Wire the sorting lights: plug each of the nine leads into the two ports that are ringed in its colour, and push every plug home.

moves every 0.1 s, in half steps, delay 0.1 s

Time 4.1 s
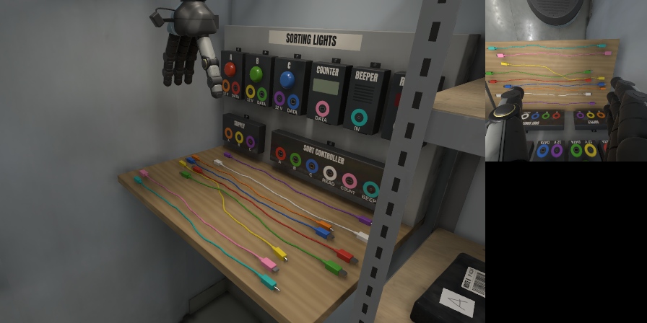C524 R473536443500600500440500580152t500408676i530590678m500590678r470590678e440385369

hold
Ri500503499r500503499
Ri500513494r500513494
Ri500520490r500520490
Ri500527483r500527483
Ri500521485r500521485
Ri500514489r500514489
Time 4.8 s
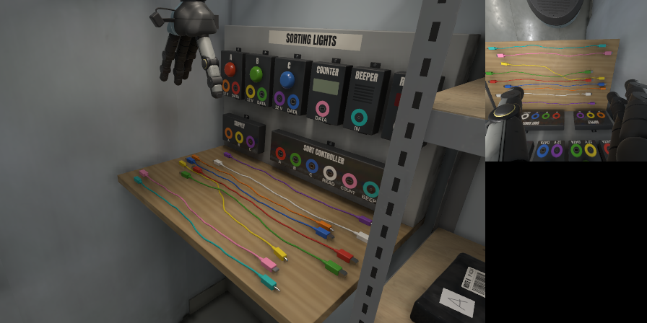C524 R473536443500600500440500580152t500407676i530614665m500590678r470614665e440385369

Ri500507494r500507494
hold
hold
R500512500500502498500t500504500m500497500
R500532500499508494500t500507500m500493500
R498560502495514487500t500510500m500490500e498522546
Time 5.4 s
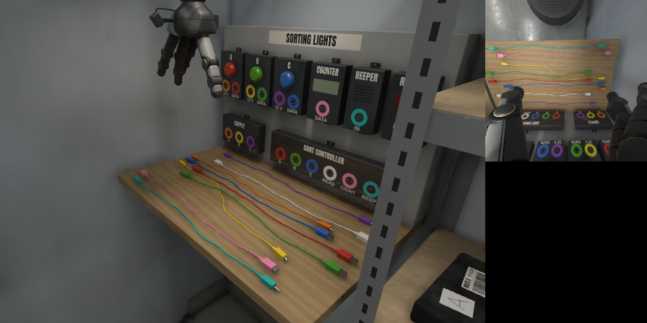C524 R473537443500600500440500580152t500408676i530624657m500589678r470624657e440385369

R498584502494520481500t500510499m500490499e504536563
R498600500494522477500t500510499m500490499e511548571
R500606496496524478500t500508500m500490500e515554574
R501604492498524478500t500506500m500490500e513558574
R503600490498526480500t500506500m500489500e501558576
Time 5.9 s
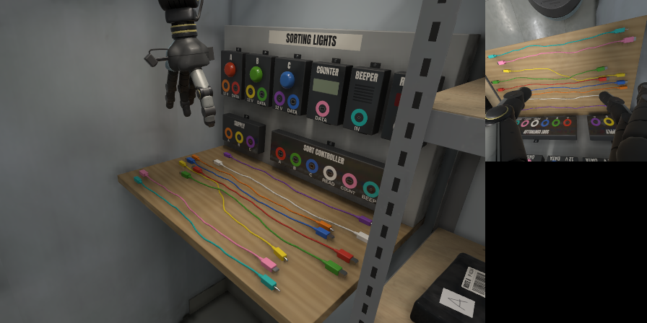C524 R474558442514599494455512589126t500423676i530624657m500573678r470624657e443394384

R503598486498526480500t500507500m500489500e477558590
R505596486500526478500t500508500m500489500e456560602
R508596485500526478500t500508499m500489500
R512596483504528478500t500508500m500489500
R514598481506528478500t500508500m500488498
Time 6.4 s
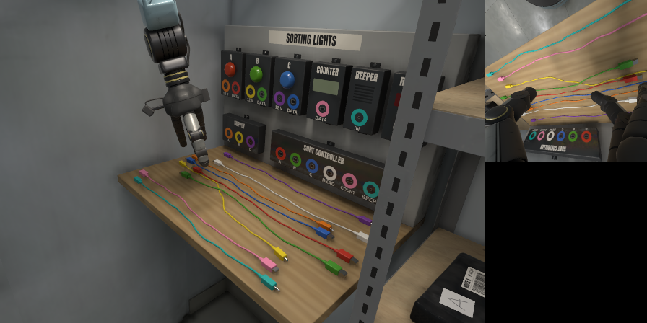C524 R475583439529595487480519596100t500433676i530624657m500556678r470624657e438410407

R511582487506520482500t500509500m500488492e422576597
R505560494503512490500t500510500m500489487e441560569
R504530498t500510500m500490485e464534537
R502512498500502498500t500509500m500491490e482514516
R500500500500500498500t500509495m500490495e491502505
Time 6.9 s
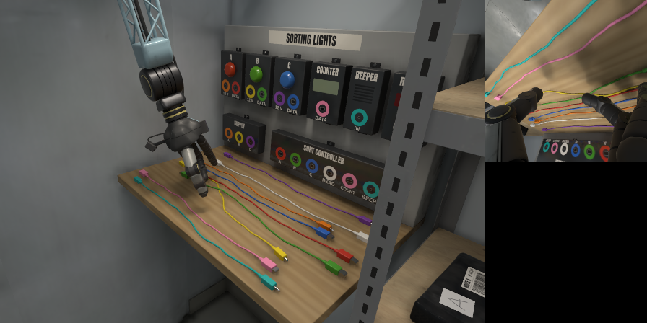C524 R478600436537592485497518598068t500445676i530624657m500537665r470624657e424427426

Rt500510490m500490499e498500502
R500500498t500511485m500494499
Rt500511486m500495500
Rt500510491m500496500
Rt500508496
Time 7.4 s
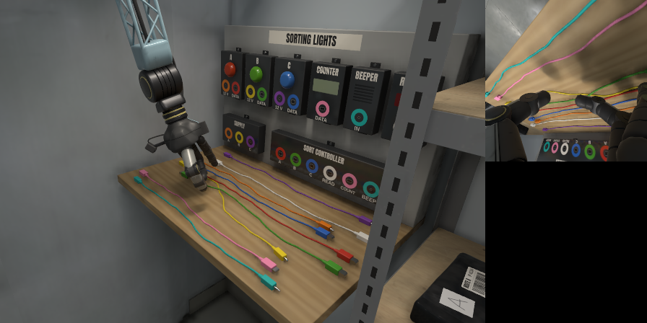C524 R478601436538591485497518598039t500462662i530624657m500525660r470624657e423427427

R500502500t500506499
R502514500t500505500
R502526500t500506501
R502530498t500502500m500497499
R498526498t500506498i500495504m500490496r500495504
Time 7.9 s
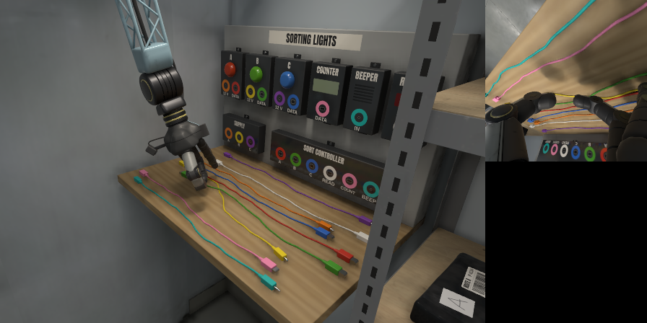C524 R478603436538591485497518598027t500472658i530624657m500522660r470624657e423429428

R493516493t500502500i500501500m500501500r500501500
R485508488t500503499i500499501m500498499r500500501
R474504479t500501501i500499501m500505502r500502498
R467502471i500498502
R463502466r500502498e440508522
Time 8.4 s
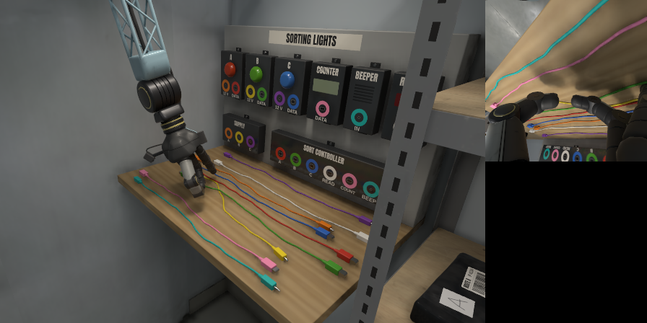C524 R476607434537592486498516599019t500476657i530627655m500519659r470624658e418432432

R465502466i500497503e438508522
R471502471r500505496e444510519
R478498478i500496504e459504512
R489486489e499482492
R500470498e535460473
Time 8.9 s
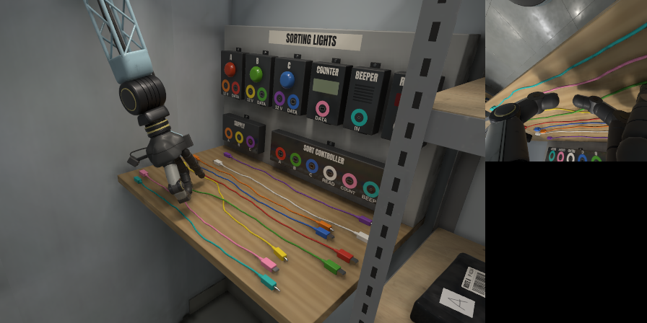C524 R468606428538592486498516599022t500476658i530626655m500521660r470624657e402434437

R504460500e548446462
R502460498i500501499e538450465
R500474500e520470478
Re509488491
hold
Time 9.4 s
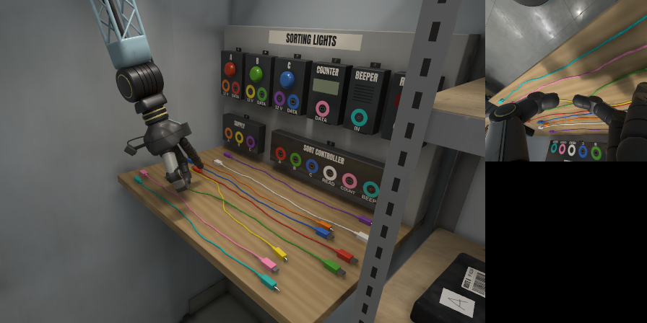C524 R468598427538591485497517598022t500476658i530623658m500521660r470625657e408425431

Ri500502498
hold
R503494510502500500500
R509484529506500503500
R510482559508500503500
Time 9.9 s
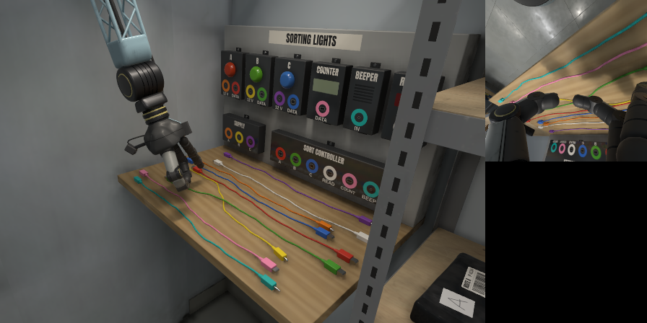C524 R468598428538591485497517598022t500476658i530623659m500521660r470625657e409424431

R505488589
R501500609500500500500e564510482
R503506615496500498500e557530495
R505516591496500498500
R503526557498500500500
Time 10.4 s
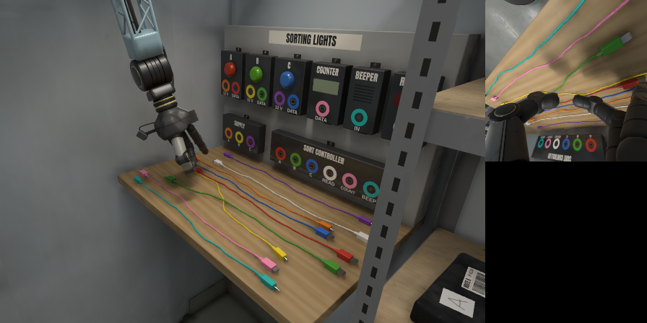C524 R470596450537592486498516599022t500476658i530623659m500521660r470625657e423424426

R500528524498500500500
hold
hold
hold
hold
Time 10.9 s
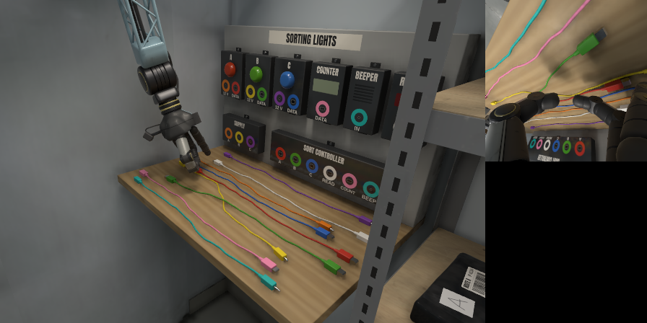C524 R470601457538591484498518598022t500476658i530623659m500521660r470625656e425431428

hold
R502512500
R502524500
R500532500
R498530500502498500500
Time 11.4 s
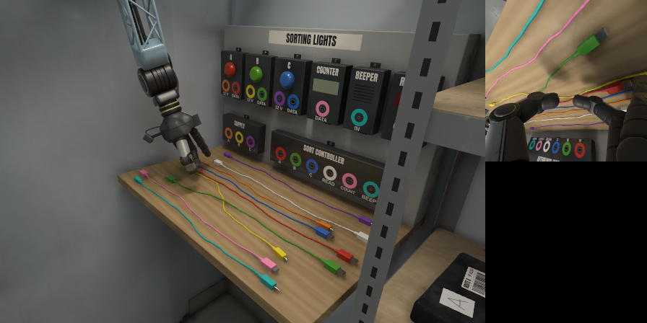C524 R471603457538591485498517598022t500476658i530623659m500521660r470625656e425432429

R493518493
R483506484i500502498
R470504475i500502498
R461502466i500505496
R456502460i500502498
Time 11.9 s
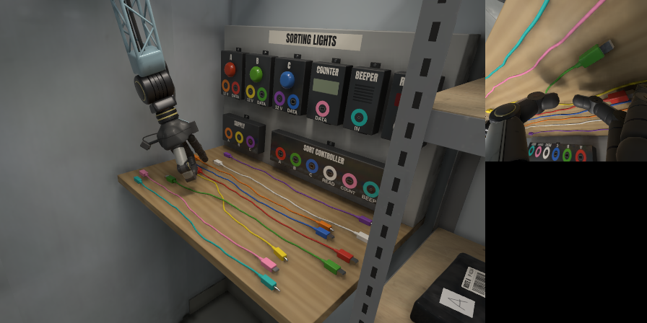C524 R468607455538592487497515599022t500476658i530624657m500521660r470625656e421434431

R458500460496500500500i500502498
R463500466i500498502
R472498473i500497503
R487486487i500496503
R500470498e514474483
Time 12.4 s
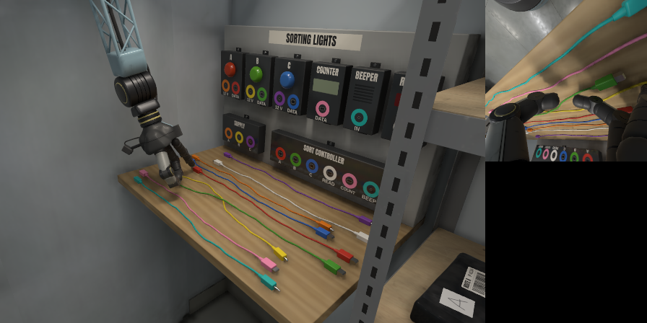C524 R458607447538592486497516599022t500476658i530627655m500521660r470625656e410432434

R506460503e520464476
R504460500i500501500e516464475
R500474500e508478485
Re505490492
R500500500
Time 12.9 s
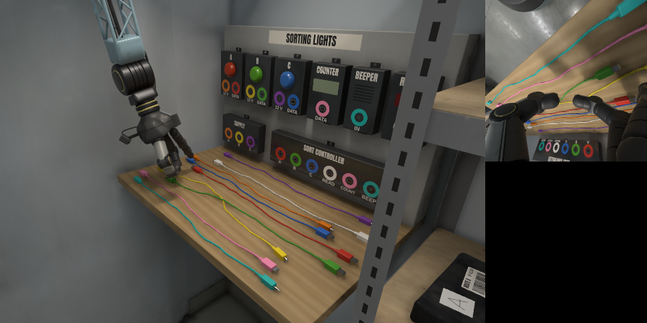C524 R458598446538591486497517599022t500476658i530625656m500521660r470625656e412424430

R500500500
hold
R505492507
R514480517500500502500
R533476531
